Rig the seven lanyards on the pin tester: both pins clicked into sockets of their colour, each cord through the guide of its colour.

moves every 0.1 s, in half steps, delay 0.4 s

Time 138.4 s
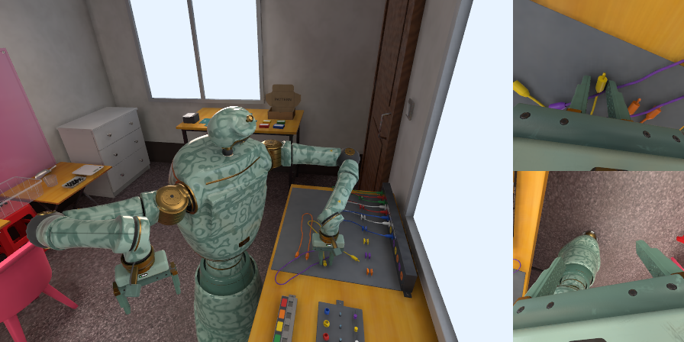C528 R424651370501600501410501457110e358612394 L552712450500600499401500512026e582630512

hold
hold
hold
L502460502500494500500
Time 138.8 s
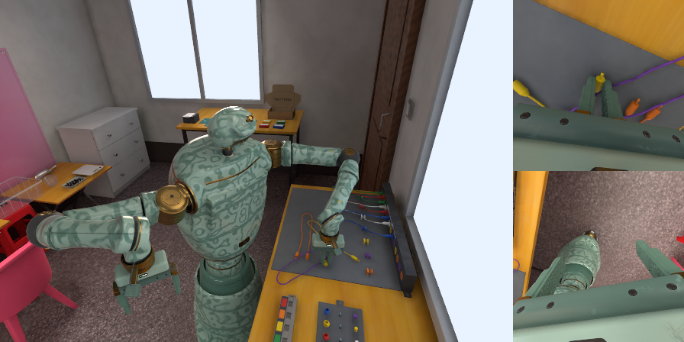C528 R424651370501600501410501457110e358612394 L552712450499600500401499511012e582630512

L503416504500488500500
L503388506500484500500
L503378508500480500500
L506364513492474497500
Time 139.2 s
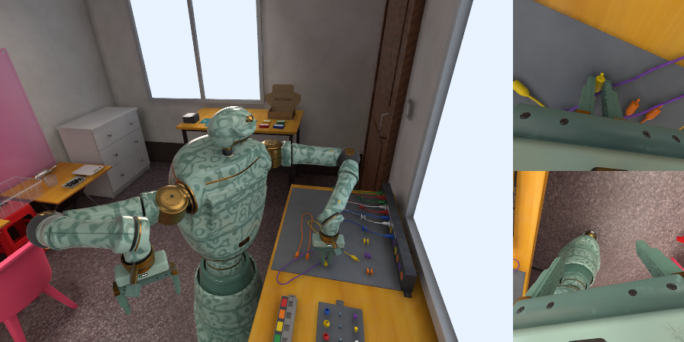C528 R424651370501600501410501457110e358612394 L552712451499600500401499510012e582630512

L511358520485468494500
L515348526473460492500
L516338532463454491500
L517332537454450494500
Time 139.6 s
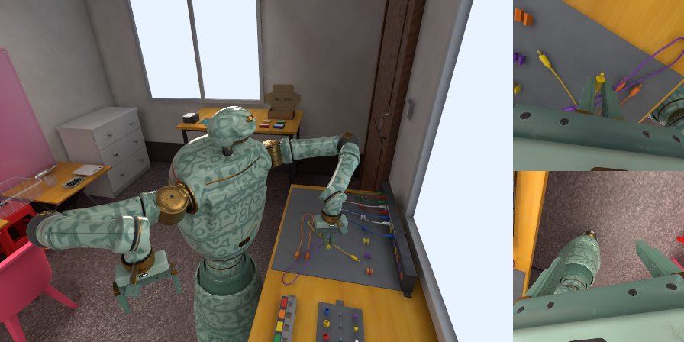C528 R424651370501600501410501457110e358612394 L553687452500600498400500497012e582617517

L519330537450450497500
L517334537450454499500
L516334534449458501500e474510571
L514330528451460506500e486512545
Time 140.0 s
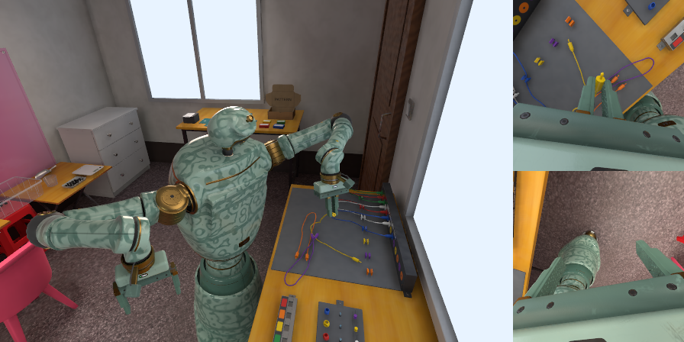C528 R424651370501600501410501457110e358612394 L557654458510597476406502466012e578602536

L515322526448462511500e487498522
L511312524446466515500e493490507
L509306523445470519500e497480490
L509312523445472519500e494468483
